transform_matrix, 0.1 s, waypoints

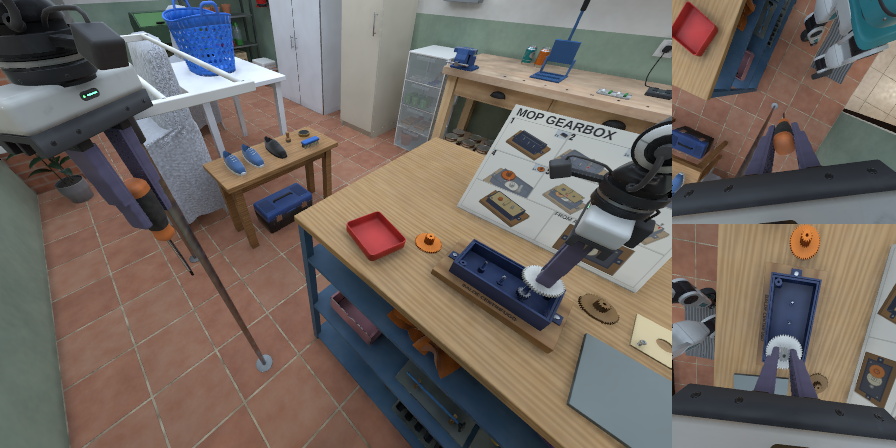R 436 -380 975, -1 0 -100, 71 -70 -1, 19. L 409 270 1138, 0 0 -100, -98 18 0, 29. Camera 152 3 1373, 71 2 -70, 3 -100 0
right matrix: 0.702 0.712 -0.009 0.436 0.712 -0.703 0.000 -0.380 -0.007 -0.007 -1.000 0.975; gripper: 0.019
left matrix: -0.179 -0.984 0.000 0.409 -0.984 0.179 -0.002 0.270 0.002 0.000 -1.000 1.138; gripper: 0.029

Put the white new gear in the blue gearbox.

right matrix: 0.704 0.710 0.001 0.473 0.710 -0.704 0.004 -0.348 0.004 -0.002 -1.000 0.974; gripper: 0.001
left matrix: -0.173 -0.985 0.000 0.409 -0.985 0.173 -0.003 0.269 0.003 0.000 -1.000 1.139; gripper: 0.000
